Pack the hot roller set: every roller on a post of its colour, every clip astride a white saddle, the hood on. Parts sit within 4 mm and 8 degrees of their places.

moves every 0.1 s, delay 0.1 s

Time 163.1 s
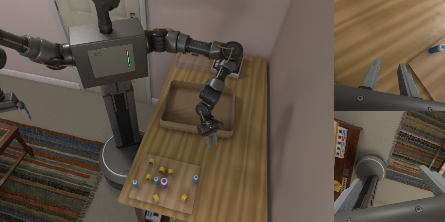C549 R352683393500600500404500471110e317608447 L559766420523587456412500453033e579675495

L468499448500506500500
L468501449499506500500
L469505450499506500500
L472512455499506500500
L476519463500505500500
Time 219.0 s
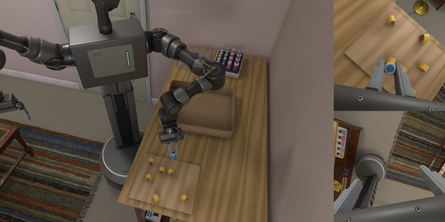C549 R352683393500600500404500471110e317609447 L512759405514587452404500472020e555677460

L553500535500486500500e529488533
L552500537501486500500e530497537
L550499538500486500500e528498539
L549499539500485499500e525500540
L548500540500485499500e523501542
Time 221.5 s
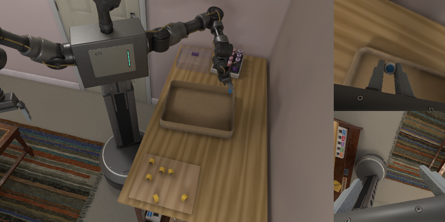C549 R352683394500600500404500471110e317609447 L603759528550587497495500400020e566675587

L506500563501486500500e465498535
L505500564500486500500e464498534
L504499563500486500500e465500530
L503499564500486500500e465500527
L502500562500486500500e469501522
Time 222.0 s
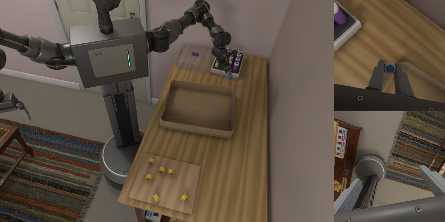C549 R352683393500600500404500471110e317609447 L606759559549587509519500402020e548674605

L501499562500486499500e471500520
L500499562500486499500e473500517
L499499563501486500500e475501513
L499500562500486500500
L499501554500487500500
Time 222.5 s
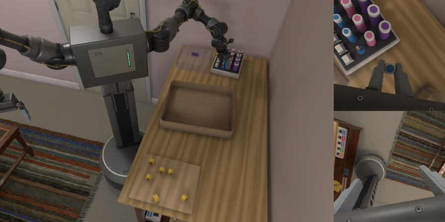C549 R352683393500600500404500471110e317609447 L607759591545587521542500409020e532674614

L499502545500489500500e495489502
L499503531501493500500e502485498
L499503519501496499500e505487497
L499503507e504496498
L499499502500499500500e502500499
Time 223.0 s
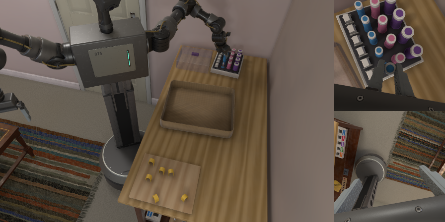C549 R352683394500600500404500471110e317609447 L607761611541587528556500417020e529670616

Le502501499
hold
L499500500
L499504500
L499510500e506500497
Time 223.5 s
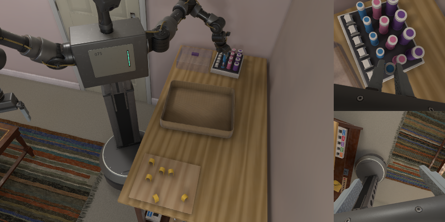C549 R352683394500600500404500471110e317609447 L607761612541587528557500418020e529669615

L499516500e511496494
L499518499e515495492
L499522499e513502493
L499526500e510514496
L499526500
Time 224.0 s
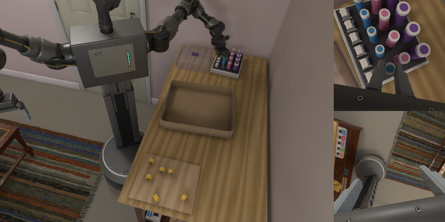C549 R352683393500600500404500471110e317609447 L607769612541587529557500418020e534669613

L498519500
L498511500
hold
hold
hold
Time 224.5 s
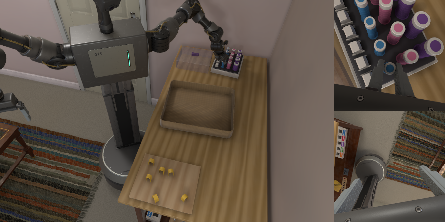C549 R352683393500600500404500471110e317609447 L607777612541586529557500418020e535674613

hold
L499501500499500500514
hold
hold
hold
L500498500
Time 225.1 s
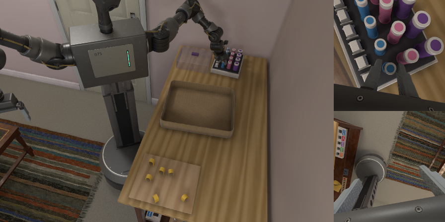C549 R352683393500600500404500471110e317609447 L607777612541587528557500418034e535675613

L499492500
L498485500
L498478500
L499475498500501500500
L500479489501503500500
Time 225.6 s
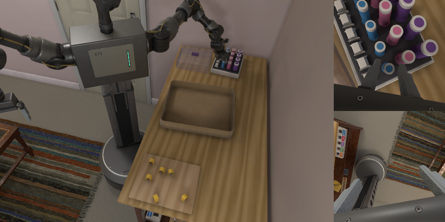C549 R352683393500600500404500471110e317609447 L607772612541587528557499418034e534671613

L501487477500506500500
L503494461500510500500e511498494
L504498450500513500500e515502492
L505499440500515500500e521503488
L504499438500516500500e523503486
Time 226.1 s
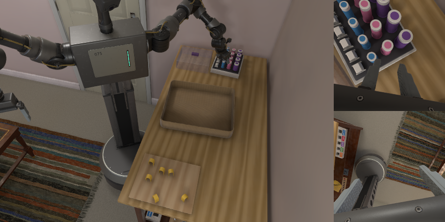C549 R352683394500600500404500471110e317609447 L608766598544587523546500411034e537666611

L502499439500516500500e523503485
L501500438500516500500e525506483
L501500438500516500500
L501500438499516500500
L499500438499516500500
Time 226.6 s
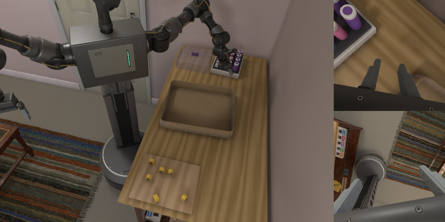C549 R352683393500600500404500471110e317609447 L610766567549587510520500402034e549668603

L497500438500515500500e527509475
L496499438500515500500
L494499439500515500500
L492499439500516500500
L490499439500516500500
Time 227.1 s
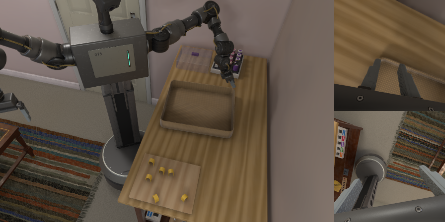C549 R352683393500600500404500471110e317609447 L609766536550587497494500400034e563670590

L488499439500516500500e522511467
L485499440500515500500e521513465
L482499442499515500500
L479500443499516500500
L476500444500516500500
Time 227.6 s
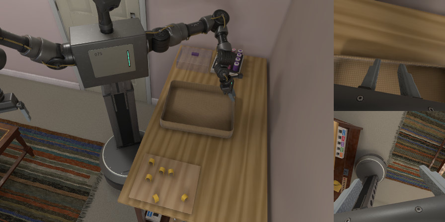C549 R352683393500600500404500471110e317609447 L603766506547587483467500406034e575675573

L473499445500515500500
L469499445500515500500
L467499448500516500500
L463499449500516500500
L461499453500515500500
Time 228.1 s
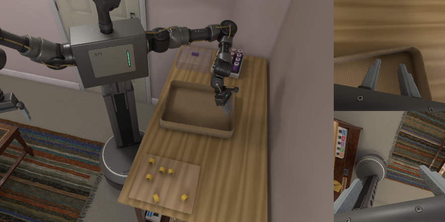C549 R352683393500600500404500471110e317609447 L590766478541587471442500418034e583680551

L458499455499515500500e505506453
L456500457499516500500
L454499461500516500500
L453500464500515500500
L450499465500515500500
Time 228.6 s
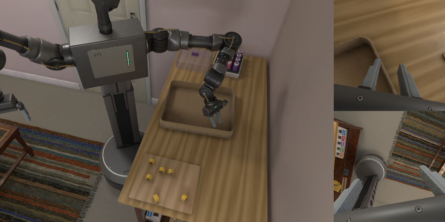C549 R352683393500600500404500471110e318609447 L572766457533587462424500435034e585683527

L449500466500516500500
L446499468500516500500
L445500469500516500500e485504446
L445499471500516500500e482503447
L445499473500515500500e479504448
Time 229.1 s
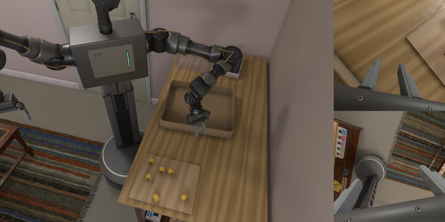C549 R352683393500600500404500471110e318609447 L544766438520587454408500460034e580687500

L444500475500515500500e477506450
L442500476499516500500e473503452
L443500477500516500500e472504456
L443499477500515500500e471505458
L443502478500515500500e470509462
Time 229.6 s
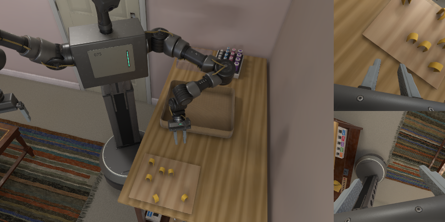C549 R352683393500600500404500471110e317609447 L516766425507587451401500486034e568689475

L443506480500516500500e468510466
L444512481500516501500e468516473
L447518482500515501500e471521478
L458524486499513500500e478525487
L469527491499511500500
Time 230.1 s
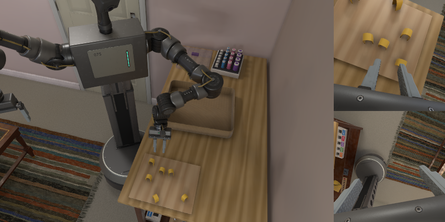C549 R352683393500600500404500471110e317609447 L489771414494587451401500512034e552695459

L484522496499508500500
L493515499500505501500
L499508500
L500503501500501500500
hold
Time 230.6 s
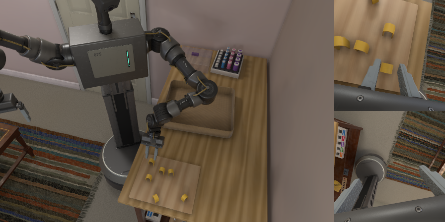C549 R352683393500600500404500471110e317609447 L480780411487587452403500525034e548703458

hold
hold
L500505501499501500507
L500511502
L500520502500501500500
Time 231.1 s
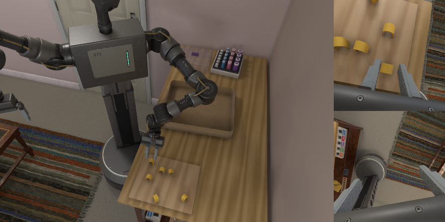C549 R352683393500600500404500471110e317609447 L480781411487587452403500526034e548704459

L500523501
L500521501
L499514501
hold
hold
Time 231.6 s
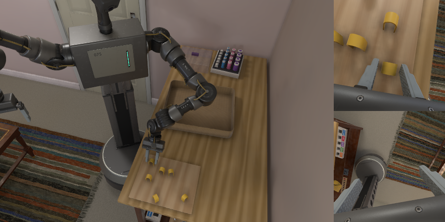C549 R352683393500600500404500471110e317609447 L480790411487587452404500527041e548711462

hold
L500500501
hold
R499500501
L499500501500500500483
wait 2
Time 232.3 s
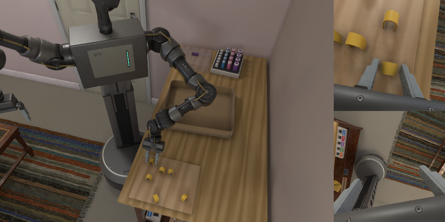C549 R352683393500600500404500471110e317609447 L480791411487587452404500527036e548711462

hold
L500499501500500500494
L500499501500500500494
L500496500500499500500
L500489501500497500500
L504477502500494500500
L511465505500490500500
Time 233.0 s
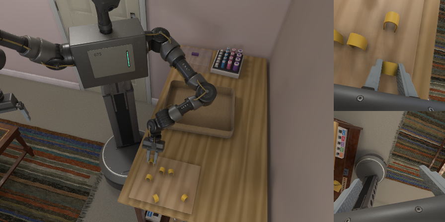C549 R352683393500600500404500471110e317609447 L480789411487587452403500525028e548710462

L520457509500487500500
L530456513500485500500e510461495
L540461517500484499500e515454499
L548468520500483499500e518446504
L552478524501483499500e523454513
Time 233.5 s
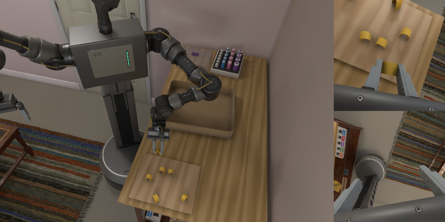C549 R352683393500600500404500471110e317609447 L491770416497586450400499504027e552694459

L555488525501483500500e529469524
L556494527501484500500
L557499528500484500500
L556499528500484499500
L556500528500483499500
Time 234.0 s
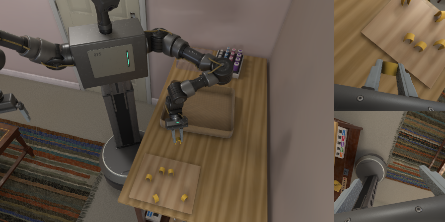C549 R352683393500600500404500471110e317609447 L519764428511587451403499476027e567681473

L555499529500483500500
L555500530500483500500
L553500531500484500500e522496554
L553500532500484499500
L552499533500484499500
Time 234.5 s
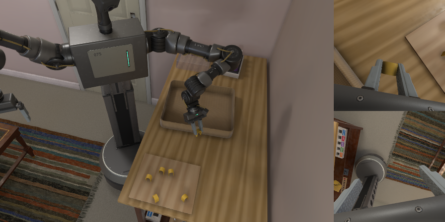C549 R352683393500600500404500471110e317609447 L546764443525587457414500449027e580680498

L551500535500484499500
L549500536500484500500
L548500538500484500500
L548499539500483500500
L546499541500484499500
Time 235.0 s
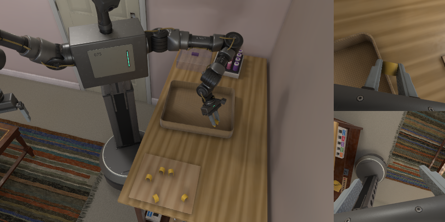C549 R352683393500600500404500471110e317609447 L572764460536587466431500428027e585680527

L545499543500484499500
L543499545500484500500
L541499547500483500500
L537500549500484500500
L536499551500484499500
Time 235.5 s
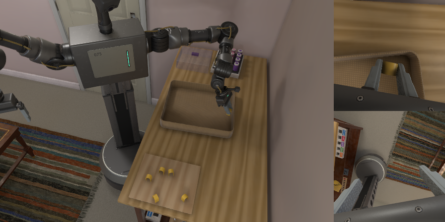C549 R352683393500600500404500471110e318609447 L595764482544587477454500411027e582680552

L533499552500484499500
L530499553500483500500e486502537
L527500556500483500500
L524499557500484500500
L520499558500484499500
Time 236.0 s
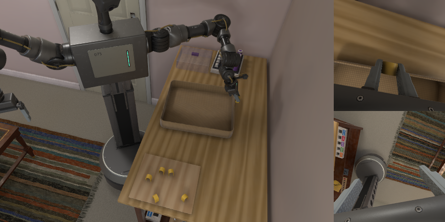C549 R352683393500600500404500471110e318609447 L611764508549587490481500402027e575679572

L518499560500484499500e480498533
L514499559500484499500e480499531
L512498560500483500500e480500529
L510499561501483500500e481501526
L508499562501484500500e480498523
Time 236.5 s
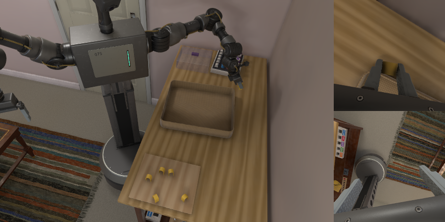C549 R352683393500600500404500471110e317609447 L621764538550587504509499400027e565679588

L505500562500484500500e479498523
L503499562500484500500e480499523
L501499561500484499500e479499519
L499499562501484499500e481499518
L497499562500483500500e482500517
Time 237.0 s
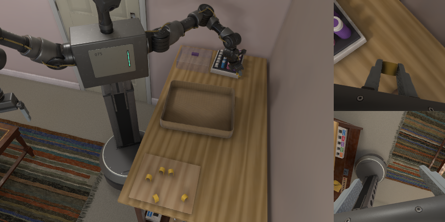C549 R352683394500600500404500471110e318609447 L624764569546587518536500407027e554678599

L495499561500484500500e482499514
L494499561500484500500e484499513
L493500562501484500500e487499511
L492500562500483500500e487503510
L491499562500483500500
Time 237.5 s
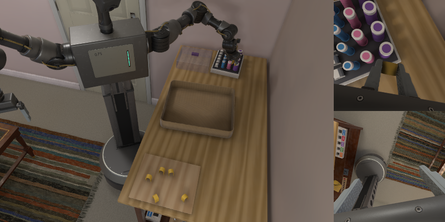C549 R352683393500600500404500471110e317609447 L622764599540587530561500421027e545677607

L490499562500483500500
L489499561501484500500
L489499560501484499500
L489499559501484499500e499507500
L488499559500484500500e503509498
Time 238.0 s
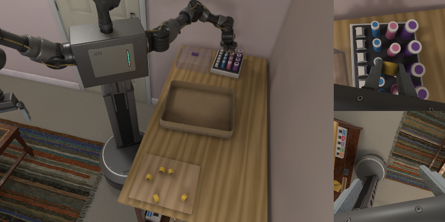C549 R352683393500600500404500471110e317609447 L617764630529587540581500441027e541677610

L488500555500485500500
L490501548500487500500
L493502536501490500500
L495503523501493500500
L497503510e506511495
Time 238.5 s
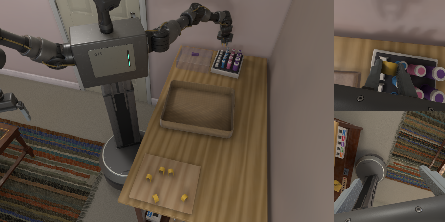C549 R352683394500600500404500471110e317609447 L612765656519587546593500462027e544682607

L497501504
L497500501
hold
hold
hold
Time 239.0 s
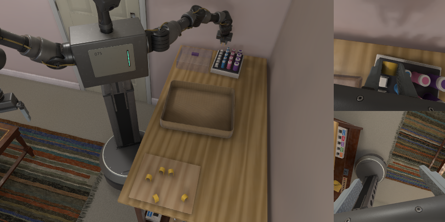C549 R352683394500600500404500471110e317609447 L612766659518587547594500465027e545684607

hold
L498499499
hold
L498499499
hold
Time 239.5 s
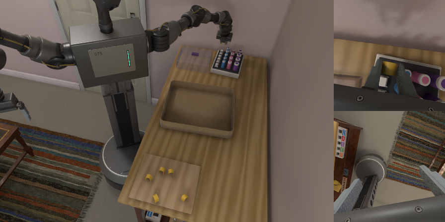C549 R352683393500600500404500471110e317609447 L612766659518587547594500465027e544684607

hold
L499500499
L499501499
L498505500
L498511500
L499519500
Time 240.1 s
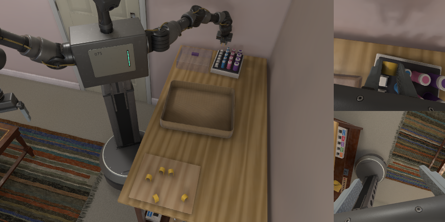C549 R352683393500600500404500471110e317609447 L612767659518587547594500465027e544684607

L499525499
L499524499
L499520499
L499515500
L498512500
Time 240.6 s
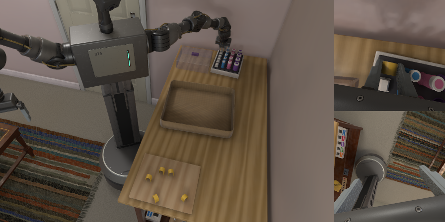C549 R352683393500600500404500471110e317609447 L612777659517587547594500465027e546692604

L498509499
L498507499
L499504499
hold
hold
